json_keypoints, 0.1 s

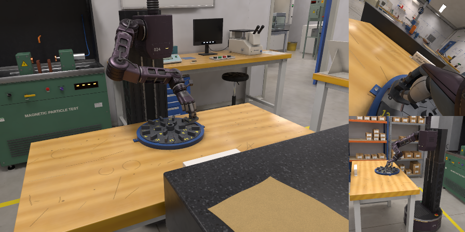R 482 -71 70, 18 8 -98, 97 -19 16, 5, tips 13 30 104, 21 47 106, 5 48 105, -9 35 47, -18 35 43. Base. Camera 1361 -725 497, -79 50 -36, 55 84 -3
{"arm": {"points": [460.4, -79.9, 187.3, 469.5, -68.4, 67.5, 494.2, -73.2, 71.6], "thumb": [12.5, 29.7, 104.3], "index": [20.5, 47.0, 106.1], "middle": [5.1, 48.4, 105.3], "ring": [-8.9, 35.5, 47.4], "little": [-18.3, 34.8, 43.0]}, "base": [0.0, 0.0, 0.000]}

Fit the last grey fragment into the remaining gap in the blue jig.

{"arm": {"points": [454.9, -82.9, 184.9, 471.3, -69.5, 66.3, 490.4, -73.8, 70.2], "thumb": [14.4, 42.1, 99.9], "index": [18.3, 39.5, 102.8], "middle": [5.1, 43.4, 103.0], "ring": [-9.1, 35.7, 47.1], "little": [-17.8, 34.4, 43.3]}}
